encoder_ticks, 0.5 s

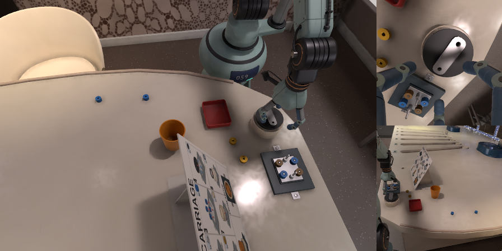R joints 12 16 105 2 52 -99, 449 -93 104, 1 0 -100, 7 100 0, 78, tips 0 -47 147, 41 24 147, -41 24 147. Torso joints 302. Base. Camera 778 -492 723, -51 16 -84, 29 96 1
2182,2231,3247,2068,2644,926,78,0,-47,147,41,24,147,-41,24,147,302,0,0,2048

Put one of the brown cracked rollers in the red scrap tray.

2167,2420,2929,2064,2772,946,40,0,-29,147,22,13,147,-22,13,147,302,0,0,2048
